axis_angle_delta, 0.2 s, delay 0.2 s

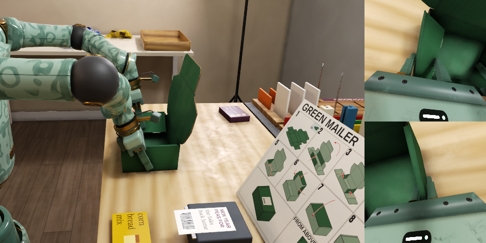R 529 -91 22, 42 -3 -91, -8 -100 0, 10. L 542 133 58, 24 -13 -96, -7 -99 12, 48. Base. Camera 377 -988 542, 24 89 -39, 97 -25 4

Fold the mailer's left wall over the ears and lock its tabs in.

right position: 0.2 -0.2 -1.7; rotation: -0.23 -0.97 0.02 2.1; gripper: 0.9
left position: 0.6 1.2 -2.4; rotation: 0.43 -0.90 0.06 13.8; gripper: 2.9
base: 0.0 0.0 0.0
